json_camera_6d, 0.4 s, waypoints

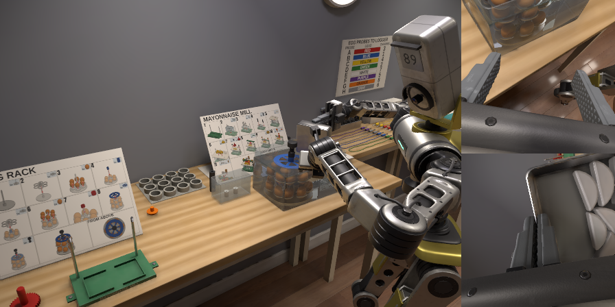R 327 -119 1350, -84 33 -44, 7 86 50, 2. L 267 51 1097, 14 28 95, 98 8 -17, 80. Base. Camera 1617, 0 -91 -41
{"right": {"position": [0.327, -0.119, 1.350], "rotation": [-0.543, -0.383, 0.747, 0.074, 0.864, 0.498], "gripper": 0.002}, "left": {"position": [0.267, 0.051, 1.097], "rotation": [0.129, -0.956, 0.262, 0.981, 0.085, -0.173], "gripper": 0.080}, "base": [0.000, 0.000, 0.000]}

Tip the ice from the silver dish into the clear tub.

{"right": {"position": [0.341, -0.127, 1.367], "rotation": [-0.546, -0.323, 0.773, -0.046, 0.933, 0.358], "gripper": 0.000}, "left": {"position": [0.267, 0.051, 1.097], "rotation": [0.129, -0.956, 0.262, 0.981, 0.085, -0.172], "gripper": 0.080}, "base": [0.000, 0.000, 0.000]}
